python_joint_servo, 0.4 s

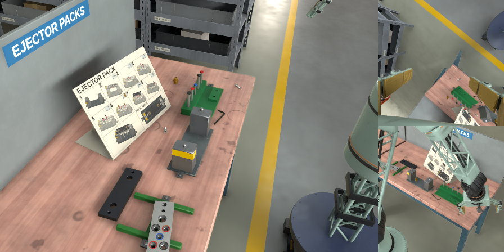R joints 138 11 135 51 18 56, -358 -457 368, -12 -43 -89, 85 42 -31, 176. Torso joints 234. Camera 1184 -546 821, -76 -18 -63, -28 96 6
arm.servo_j([2.413, 0.185, 2.353, 0.883, 0.321, 0.980])
arm.gripper.move(0.176)
torso.move(0.234)

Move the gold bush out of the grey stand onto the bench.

arm.servo_j([2.397, 0.190, 2.348, 0.847, 0.344, 0.955])
